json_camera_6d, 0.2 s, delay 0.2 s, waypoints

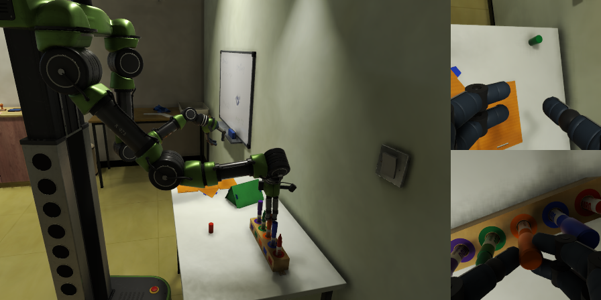R 161 239 1016, -1 97 26, -3 26 -97, 6, tips 0 -11 143, 12 14 146, -12 10 145. L -38 -52 1551, 38 68 63, 91 -38 -14, 29, tips 0 24 145, 12 -22 146, -12 -22 146. Base. Camera 1458, 3 -94 -34
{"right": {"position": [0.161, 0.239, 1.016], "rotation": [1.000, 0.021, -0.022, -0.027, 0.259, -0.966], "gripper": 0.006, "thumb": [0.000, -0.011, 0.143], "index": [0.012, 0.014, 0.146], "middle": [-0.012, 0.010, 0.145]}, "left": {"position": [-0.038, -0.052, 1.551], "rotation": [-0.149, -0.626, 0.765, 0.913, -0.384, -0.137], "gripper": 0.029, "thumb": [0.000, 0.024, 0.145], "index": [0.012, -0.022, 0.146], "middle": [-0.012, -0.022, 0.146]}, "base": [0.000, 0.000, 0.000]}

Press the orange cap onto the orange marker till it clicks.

{"right": {"position": [0.161, 0.235, 1.014], "rotation": [0.999, 0.026, -0.021, -0.027, 0.258, -0.966], "gripper": 0.000, "thumb": [0.000, 0.012, 0.131], "index": [0.012, -0.007, 0.137], "middle": [-0.012, -0.010, 0.136]}, "left": {"position": [-0.037, -0.051, 1.551], "rotation": [-0.148, -0.626, 0.765, 0.914, -0.382, -0.136], "gripper": 0.029, "thumb": [0.000, 0.024, 0.146], "index": [0.012, -0.023, 0.147], "middle": [-0.012, -0.023, 0.147]}, "base": [0.000, 0.000, 0.000]}
